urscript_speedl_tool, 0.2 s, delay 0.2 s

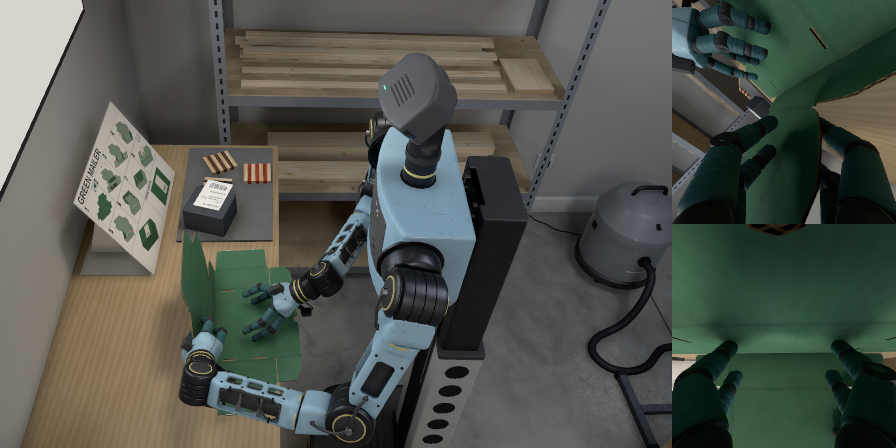R -128 1294 968, -81 59 -9, 11 0 -99, 97, tips 18 -56 132, 19 57 131, -19 55 131, -19 -56 131. L -221 1207 850, -10 47 88, -66 63 -41, 32, tips 19 34 133, 19 -14 133, -19 -17 134, -19 15 134. Base. Camera 1324, 4 70 71, 100 -6 0

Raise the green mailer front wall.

speedl(in_tool([-0.036, -0.001, -0.062, -0.04, 0.06, -0.20]), a=5) # right
rq_move(122) # right
set_thumb([-0.006, 0.072, 0.001]) # right
set_index([0.000, -0.115, -0.005]) # right
set_middle([0.000, -0.126, -0.004]) # right
set_ring([0.000, 0.126, -0.004]) # right
speedl(in_tool([-0.001, 0.038, -0.017, -0.16, 0.09, -0.09]), a=5) # left
rq_move(121) # left
set_thumb([0.001, -0.009, -0.003]) # left
set_index([0.000, -0.050, -0.005]) # left
set_middle([0.000, -0.047, -0.004]) # left
set_ring([0.000, 0.045, -0.003]) # left
set_base([0.000, 0.000, 0.00])
